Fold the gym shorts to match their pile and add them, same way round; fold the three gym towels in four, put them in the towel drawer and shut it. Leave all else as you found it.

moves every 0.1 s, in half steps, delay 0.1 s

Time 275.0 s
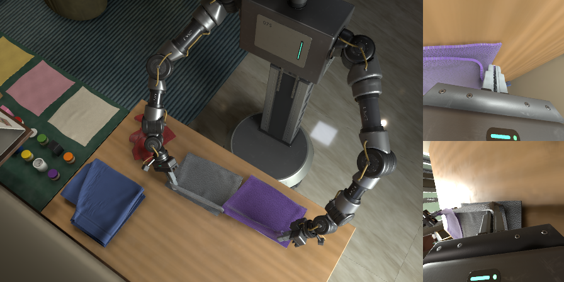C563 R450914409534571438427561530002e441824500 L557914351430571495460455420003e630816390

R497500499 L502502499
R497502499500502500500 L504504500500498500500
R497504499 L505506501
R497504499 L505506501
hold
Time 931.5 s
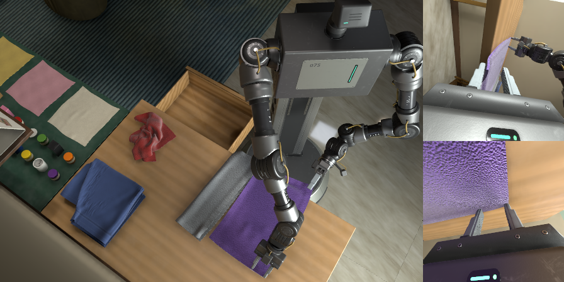C563 R536920319462579451579500439046e541821391 L594917404442531425481405475037e689868455

hold
hold
hold
L498502498
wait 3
R498508502500500500496 L500502498500500500497
R496508502500500500490
R494508504 L500504500
R494508504502500498496 L500504500500500500493
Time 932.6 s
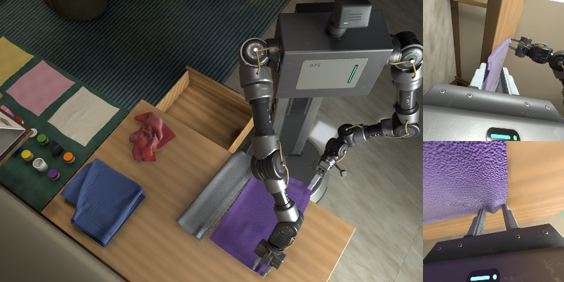C563 R535920319462578451579500439036e541820390 L594917404442531425481405475034e689868455

R494508504 L500504500
R494508504502500498495 L498504500500500500497
R494508506 L498504500
R494508504500500500495 L500504500500500500496
R494508506 L500504500
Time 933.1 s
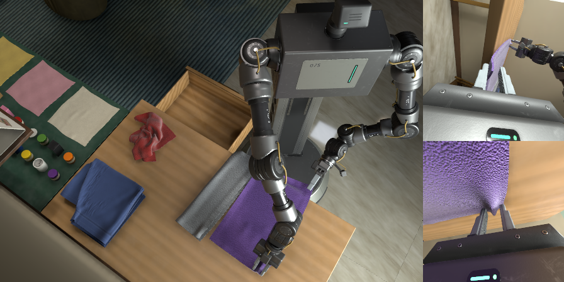C563 R534920320462578451579500439023e539819390 L594918404442531424481405476020e689868456

R494508504502500500495 L500506500500500500496
R494508504
R494508504502500498495 L500504500500500500497
R492508506 L500504500
R492508506500500500496 L500504500502500500497
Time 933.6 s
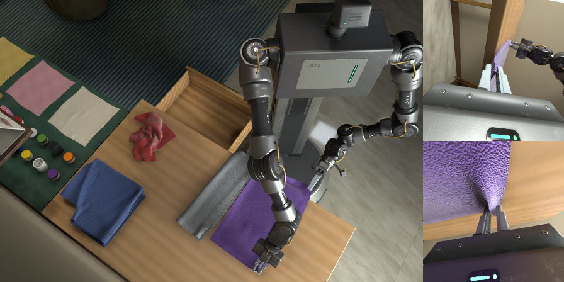C563 R534920320463579451579500439013e537819389 L594919404442531424481405476013e688869456

L500504500
R494508504502500500500 L502504500500500500497
L500504500
L498502500500500500505
R496508504
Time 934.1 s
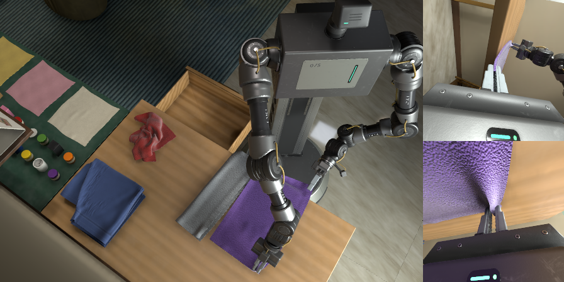C563 R533920321462578451580500439009e537818389 L594920404442531425482405475004e688869456

R496508504502500500495 L500500498500500500495
L500500498
hold
hold
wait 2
R498502504 L502494498496502494500
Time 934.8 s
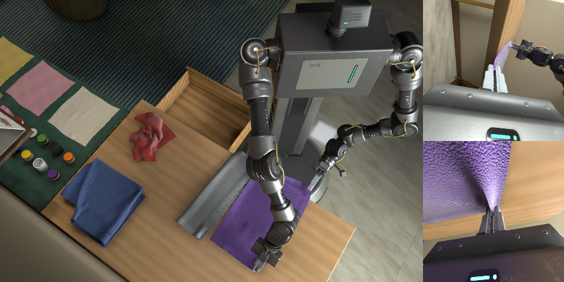C563 R533920321462578451580500439004e537818389 L594920404442531425482405475003e688869456

R498494506 L508488496493504490500
R496484506500500498500 L512480495489506485500
R496476506 L514474495487508479500
R494472506500502498500 L512468499483510475500
R494472506 L508466498481510475500e515488481
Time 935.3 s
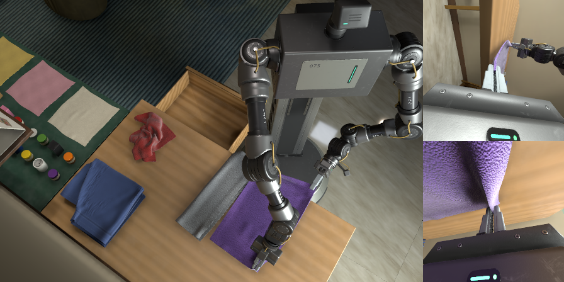C563 R532915322463579451579499439004e532812387 L597914403442532425466407487003e693866454

R492474508498502500500 L502468500479510473500e509492480
R492478508 L496468502479512473500e505494484
R489482509 L492468506479512473500e501496490
R485482509500502498500 L490468507479512473500e496496492
R485484511 L487472509479510473500e492500492
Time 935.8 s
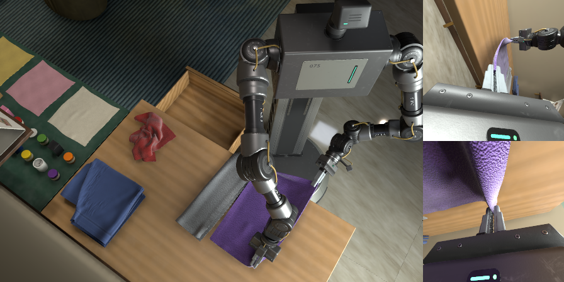C563 R529909325463579451579498438004e527806385 L596905404442532425442419509003e694865450

R485486509 L487474509479512473500
R487488509 L485476509479512473500
R487488509498502500500 L485478509479512473500
R487486509 L485480513479510473500
R485486509500502498500 L483480515481512473500
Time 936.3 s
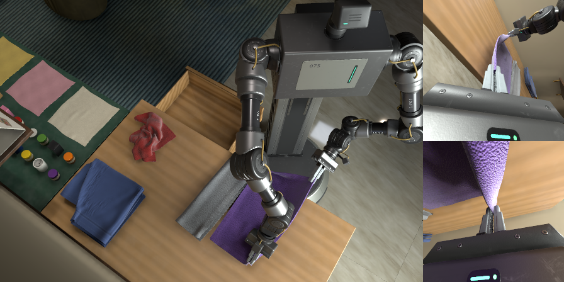C563 R526906327463579451578497437004e522802384 L592899407443532425427438529003e692865449

R485488509500502498500 L479480515482512471500
R485490511 L477482513480512471500
R485490511e474492503 L477486517479512473500e474510501
R485490511498502498500e468496504 L477488519479512473500e472510500
R483492511 L475488519479512473500e472510506
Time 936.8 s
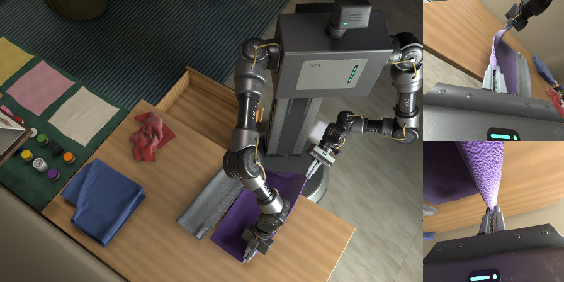C563 R522903330463579451577496437004e515799384 L587896411443533425419462545003e686867449

R481494513 L471490520479512473500e471514522
R479494513 L471494522481512473500e472518535
R481494515498502500500 L469496524481512473500e468518532
R479494517498502498500 L469494524479512473500
R479496515 L467496522480512471500e466512528
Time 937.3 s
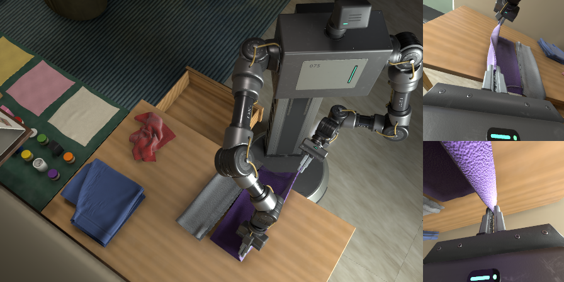C563 R517902334464579450577495436004e509796385 L579894417443534425419491558003e678871455

R479500515 L467500524480512471500e470514538
R479502515500502500500 L469502524479512473500
R479504515 L471506524479512473500
R479504515498502498500 L471506522481512473500e470508526
R481506515 L471508520481512473500e474508535
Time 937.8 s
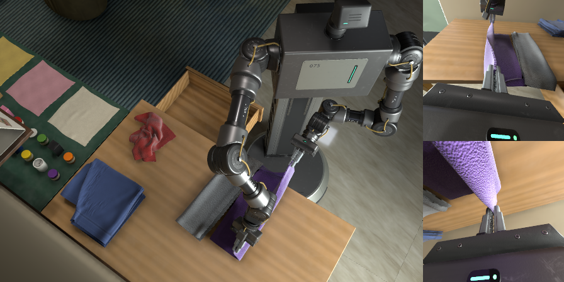C563 R512902337464579450576494435004e504796386 L571895423443535425427521565003e670874463

R481506513 L471508520481514473500e474506529
R483508513 L475510519481514473500e475504515
R483508511500502500500e475512511 L477510519481514473500e474502507
R485510511e471516512 L479514517479512473500e474502505
R483512509498502500500e473518513 L477514517479512473500
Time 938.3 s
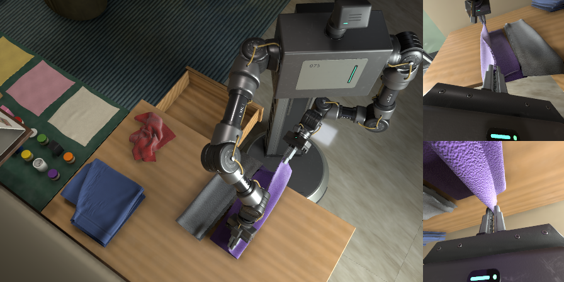C563 R507904341463579450575494435004e498798388 L564897427443535426443549567003e663875468

R485514511 L479516515479512473500
R485512509 L481516515481514473500e481502517
R489512509500500498500 L483516513481514473500e487502525
R489512509 L483516515481514473500
R489512509 L485516513481512473500
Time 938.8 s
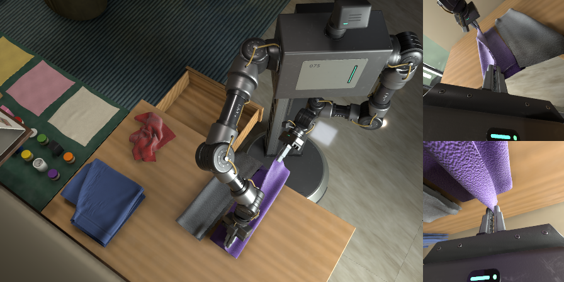C563 R504908343464579450575493434004e495800390 L559902432443536426468573560003e659876472

R487514509 L483518511481512473500
R490514507 L485520511479514473500
R490512507498502500500 L487520511479514473500
R492512506 L487518509481514473500
R492514508 L487520509481512473500
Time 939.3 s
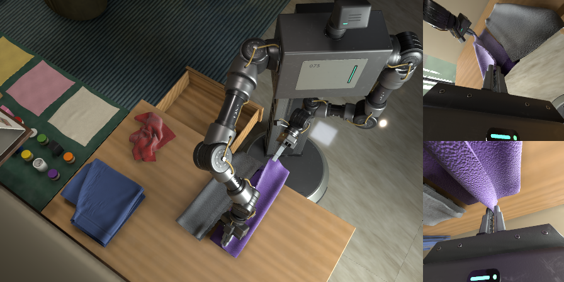C563 R501911345464578450575492434004e493802391 L556907434443537426491586550003e654876472

R490518507 L487522509481512473500
R488518507 L487520509481514473500
R490518507 L489518509483512475500
R490518507 L492518508485510477500
R492518506 L494514508487510481500
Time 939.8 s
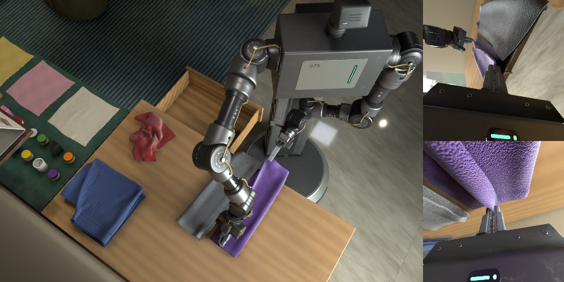C563 R498916347464578449575492434004e492805392 L552912436444538426518592533003e649875473

R494514506 L494510504491508487500e490498491
L498506502e492498494
Le496500498
L500500500500500498500
L500500500
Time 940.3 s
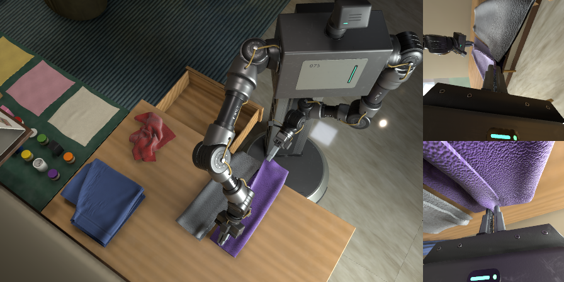C563 R498918348464578449575492434004e492807393 L552913437444538426523593530003e648875472

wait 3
L500500502
hold
L500500502
hold
hold
R498502500
R498502502
R496500502
R496500502
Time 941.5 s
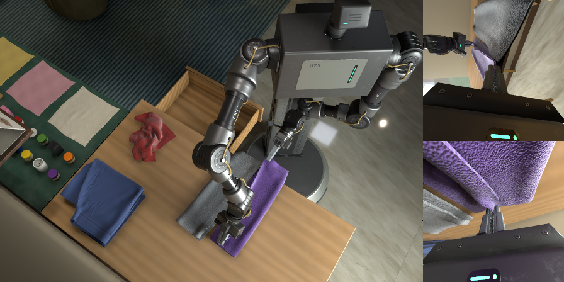C563 R497918348464578449575492434004e492806393 L552913437444538426523593530003e648875472

R496500502
R496502502
hold
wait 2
R500500500500500500511
hold
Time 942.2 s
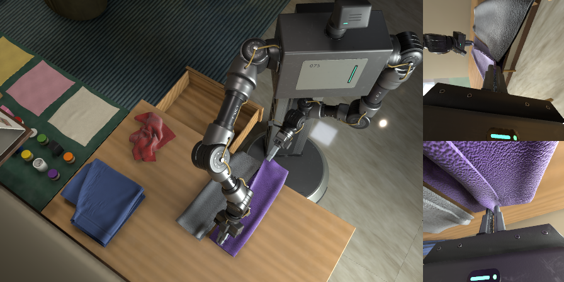C563 R497918348464578449575492434004e491806393 L552913437444538426523592530003e648875472

hold
hold
hold
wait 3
R498496502500500500506
R494490504500500500514
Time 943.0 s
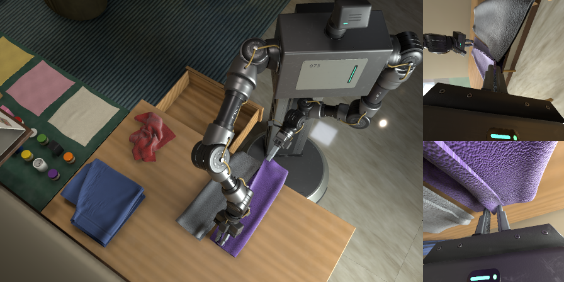C563 R497917348464578449575492434015e491806393 L552913437444538426523592530003e648875472

R492482506
R490476507500500500517
R489472511
R487470513500500500504
R489470515502502502500
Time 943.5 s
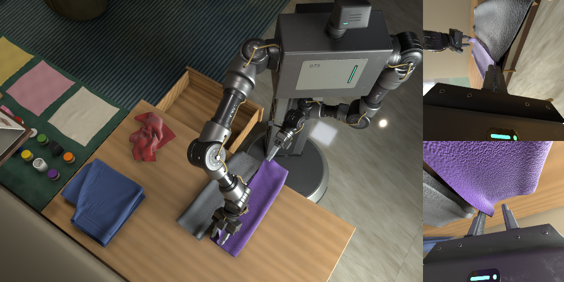C563 R495912350464578449575492434040e486801394 L552913437444538426523592530003e648875472

R491468516502506502500
R495468516504510502500e490492505
R495468516504514504504e488502507
R495468518504516504500e494502504
R497470520506516504500
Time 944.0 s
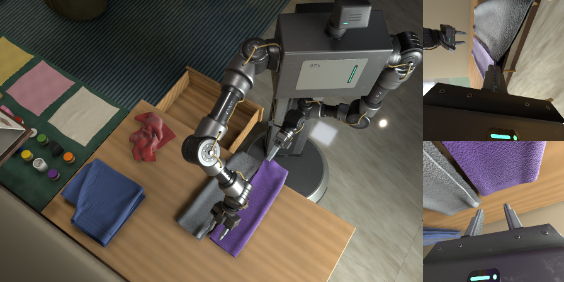C563 R493904355458579454569495428044e483798395 L552913437444538426523592530003e648875472

R501472518506514504500
R503474514504512504500
R503478512502510504500
R501484510502508502500
R502492506
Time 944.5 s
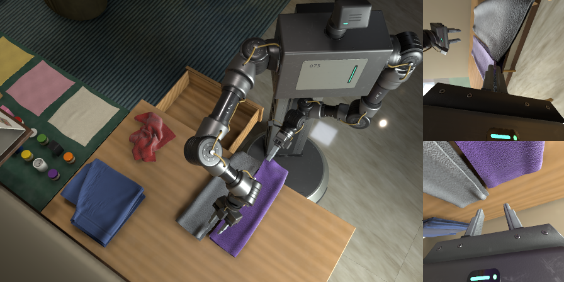C563 R493897359451579462561500421044e486796393 L552913437444538426523592530003e648875472

hold
hold
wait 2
L500502502
L500504502
L498506502
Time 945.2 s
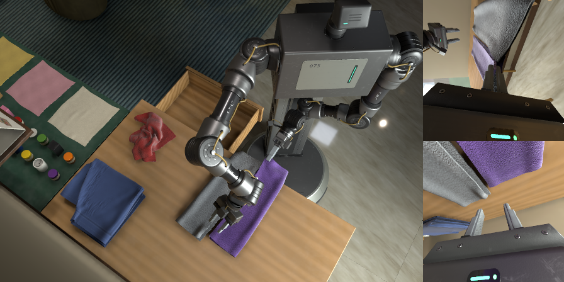C563 R493897359451579463560500420044e487796393 L552914437444538426523592530003e648875472

L496510502
L496510504
L496510504
L498508502
L498508502
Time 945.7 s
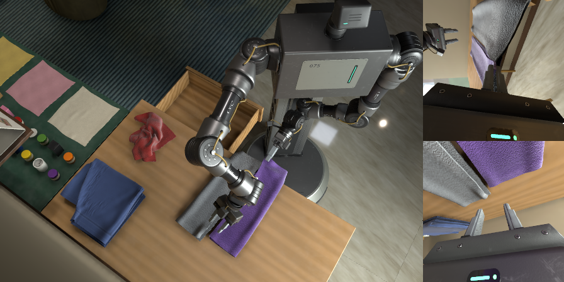C563 R493897359451579463560500420044e487796393 L551916438444538426523593530003e646875474

hold
hold
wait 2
L500500500500500500513
hold
hold
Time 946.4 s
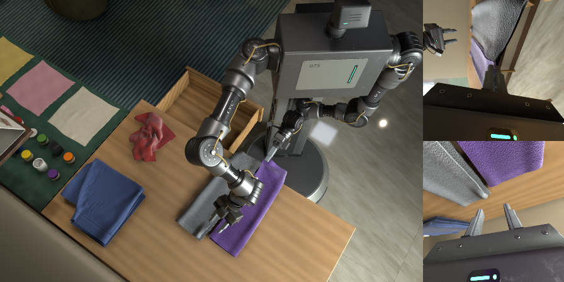C563 R493897359451579463560500420044e487796393 L551917438444538426523592530004e646875474

hold
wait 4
L502498500
L506496506
L509496513500500500504
L513494519
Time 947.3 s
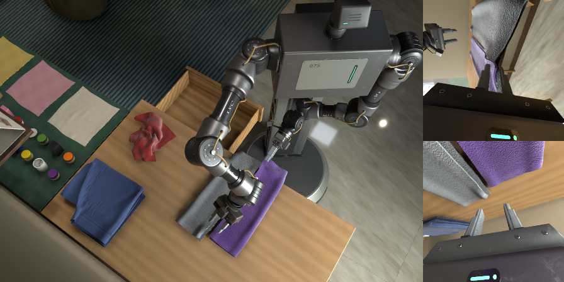C563 R493897359451579463560500420044e486796393 L551916439444538426523592530016e647875474

L517490523498500500508
L517486521e519504523
L515486515500500500504e521504525
L518486505e521502519
L520486499500498502504e521500511
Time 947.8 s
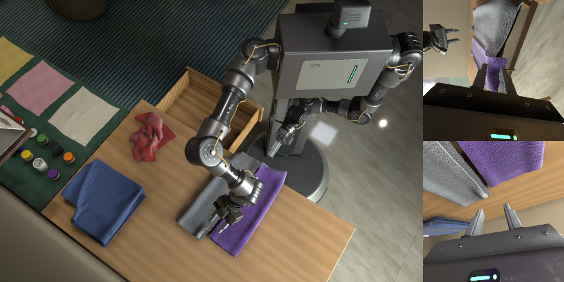C563 R493896359451579463560500420044e486796393 L556913443444538426523593530028e652876479

L525486491e524502505
L527486487500498500504e528502504
L533486484500496500500
L537486482500496500503
L539486478e538500496
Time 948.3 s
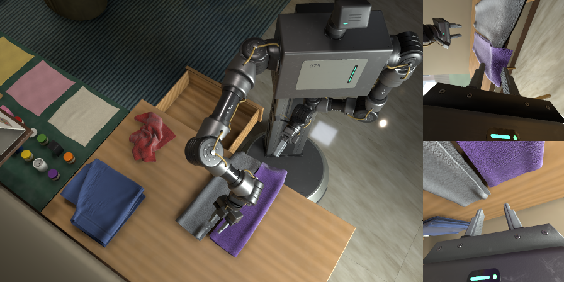C563 R493897359451579463560500420044e487796393 L563909440446538425522593531039e660876479

R500500500 L535488478e540500506
L529492484
L523494487
L510496493
hold
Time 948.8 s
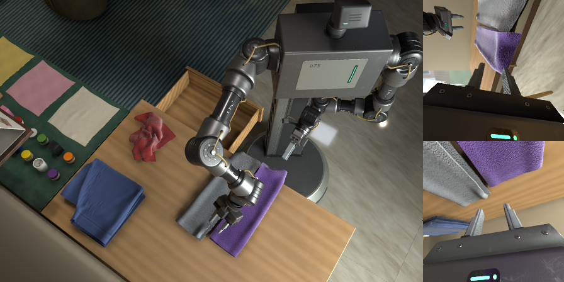C563 R493896359451579463560500420044e486796393 L570907436446538425522593531039e667876479

L500498500
hold
L500500500
hold
B493500500
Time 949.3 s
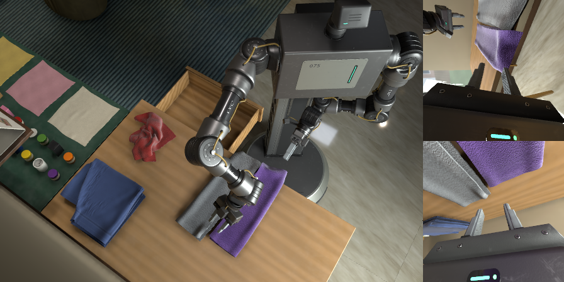C563 R493897359451579463560500420044e486796393 L570907436446538425522593531039e667876479

B480500500
B464500498
B452500495
L501496512498498500500 B444501494
B440501495
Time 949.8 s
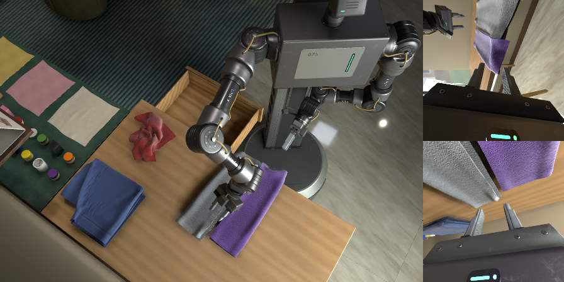C563 R493896379451579463560500420044e486796412 L570907455446538424522593531039e666876499

B439501497
B443501499
L500500498 B449501499
B461501500
B474500501
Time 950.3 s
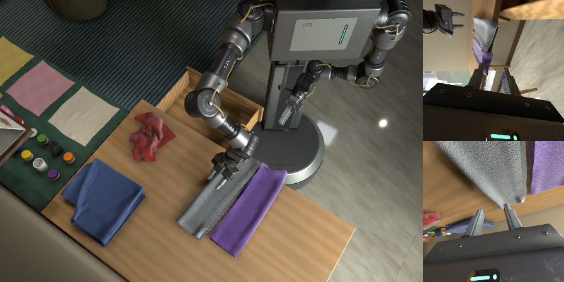C563 R491896409451579463560499420044e485796442 L569907485446537424522593530039e665876527

B488500501
B496500494
B496501481
R498500500 B491501464
R496496510500502500500 L498498508 B485501450
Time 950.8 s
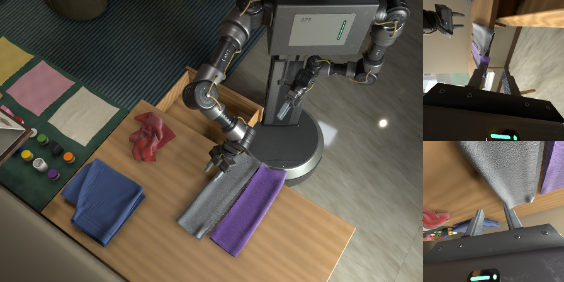C563 R484897417449579466555500417044e479796453 L566907489442538428523593530039e664876528

B482501438
R498498506 B480502431
L500500498500502500500 B480502429
B481502433
B483501438
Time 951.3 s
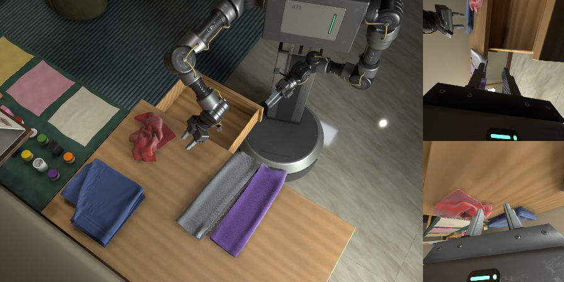C563 R456897460442579480532500405044e461796494 L553907509426538445530593522039e659876521

B485501446
B488501458
B492501473
R502500495 B497501489
R503500492 L502502495
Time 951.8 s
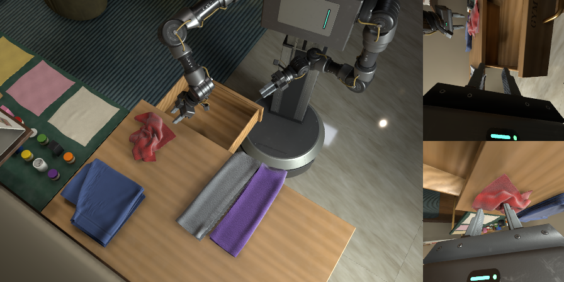C563 R447896485440579488519500402044e455796518 L549907521419538455533593518039e655876517

R501500493
L502500499500498500500
R499500503
hold
L500500500
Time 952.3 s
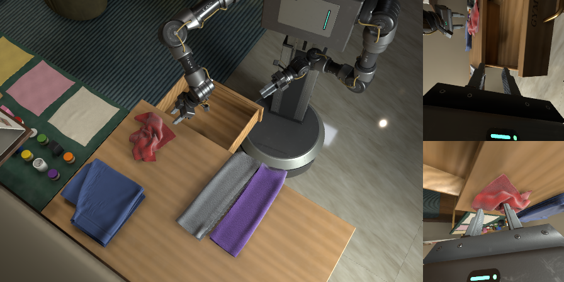C563 R447896484440579488519500402044e456796517 L549907520419538454533593518039e655876518

hold
hold
hold
hold
L504498490500498500503 B500500500
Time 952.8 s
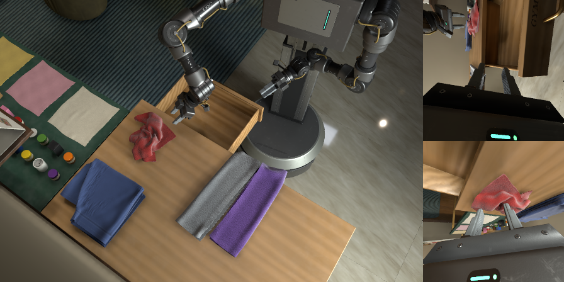C563 R447897484440579488519500402044e456796517 L549907520419538454533593518039e655876518

L508498473500498500506
L514496455500496500500
L519494445502496499503
L522496437501494497500
L523496430499494498504
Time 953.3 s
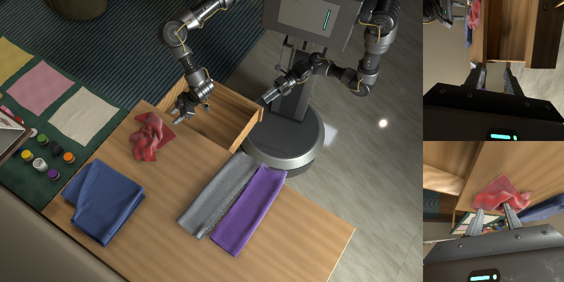C563 R447897484440579488519500402044e456796517 L554906507422539451533592520052e660875511

L524496427500494500500
L524496427502494499503e521488446
L523498428502494499500
L521500429502494499504
L523500428501492497500
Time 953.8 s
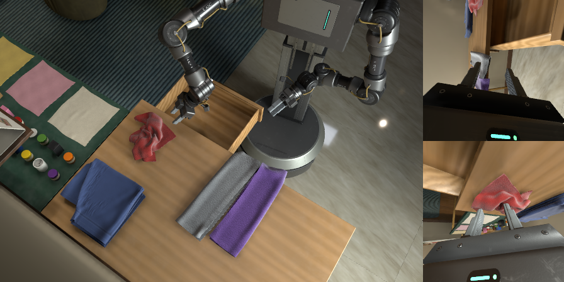C563 R447897484440579488519500402044e456796517 L559906488425540448533592523059e665872498

L521500431499492498505
L521502431500494500500
L524506427498494501506
L527514429498494501500e518480458
L528522432497492499506e515482463
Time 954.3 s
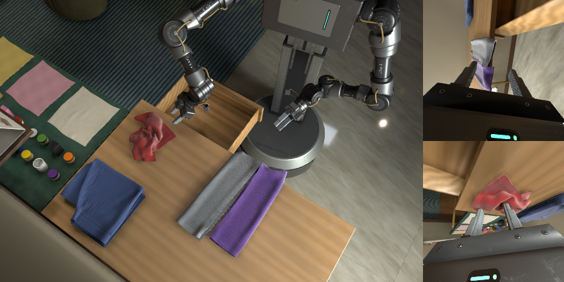C563 R447897484440579488519500402044e456796517 L565907471428540443532592524070e671867487

L528528430497492499500
L526534431498492501506
L520536433498494501500
L511538437498494501504
L499534440497494499500
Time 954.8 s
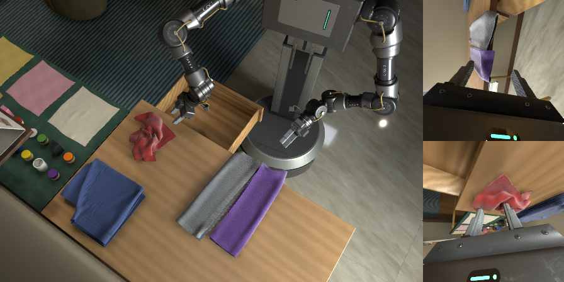C563 R447897484440579488519500402044e456796517 L570917452432538437529593524086e672864481

L489532442498494501503
L483530447500494500500
L480528452
L482522462500496500500e467500488
L487516473
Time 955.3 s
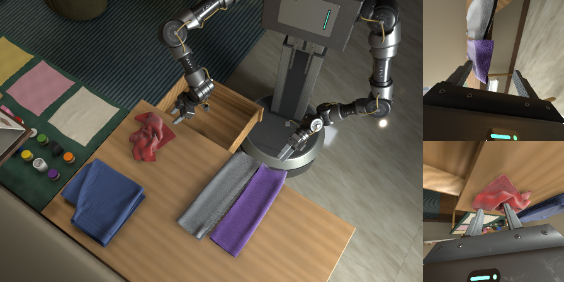C563 R447897484440579488519500402044e456796517 L566923440434537435528593525089e664865479

L490508487
L496502495
hold
hold
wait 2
R507504497499500498500
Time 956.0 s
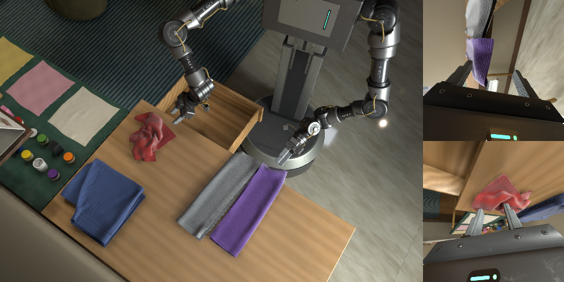C563 R447897484440579488519500402044e456796517 L565925438434537434528593525089e662865478

R525514492495502493500
R551528481491506484500
R579542472486510476500
R610552464482514466500e514544497
R640560458478516457500e517556500
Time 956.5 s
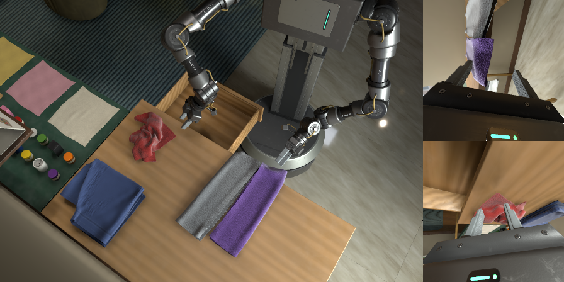C563 R467907477456588483510486401044e459802515 L565925438434537434528593525089e662865478

R668560451476522447500e525564498
R693554443475528439500e532572498
R720542436474534431500e538582502
R730522434475540424500e543590510
R738498427476548415500e546592518
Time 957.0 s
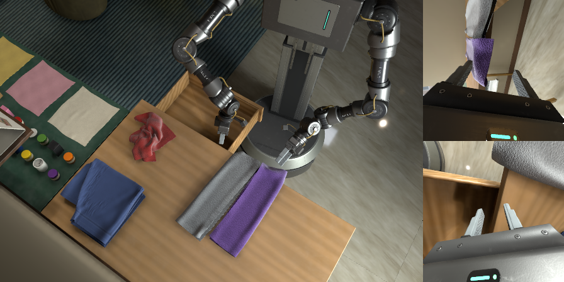C563 R514917463498595470473471408044e468822515 L565924438435537434528593525089e663865478

R729470420477554408500e552598526
R711442414480560402500e558602537
R674422412483566401500e562600546
R638422426487570404500e565598558
R600434453492570411500e563594569
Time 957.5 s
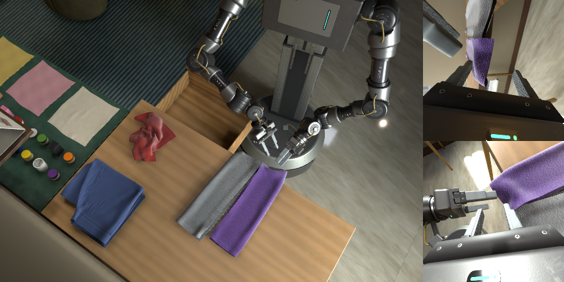C563 R566902440546564439415514449044e484847523 L565925438434537434528593525089e662865478

R563446474495570418500e561586576
R530454483497572419500e564580582
R496462491501574422500e564570584
R468474500503574428500e565562586
R446488511504576431500e568554587
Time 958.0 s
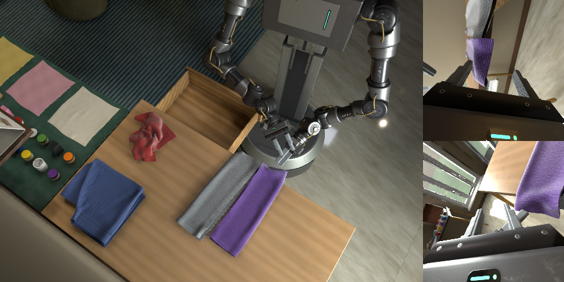C563 R569893437534537414426567499044e500866543 L565925438434537434528593525089e663865478

R428504525505574438500e565544586
R419518540506572441500e562534583
R413528553507570448500e560528579
R416534560506564457500e555520571
R421540567506558463500e552516565
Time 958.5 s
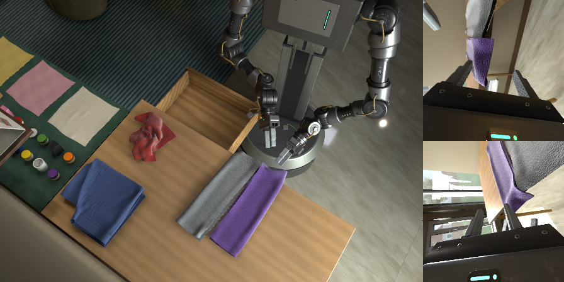C563 R547898450491535407483592537044e515874564 L565924438434537434528593525089e663865478

R432536567507552469500e547510556
R442534565507546475500e539506547
R454530558506536483500e532502537
R467524546504528488500e525502529
R479514532503518492500
